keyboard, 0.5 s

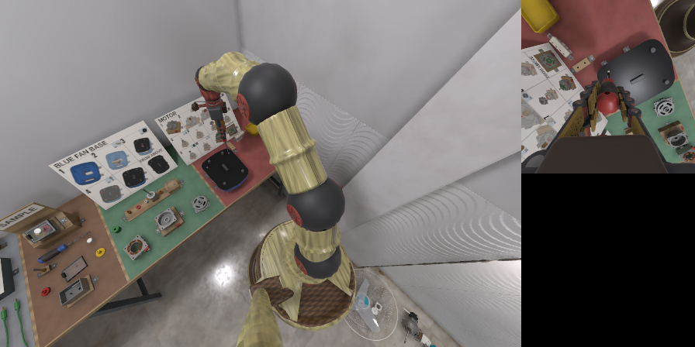R -191 652 609, 0 100 0, 20 0 -98, 30. Camera 1704, 0 87 50, 100 0 0

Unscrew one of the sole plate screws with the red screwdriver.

> d1 f11 s1 q11 x29
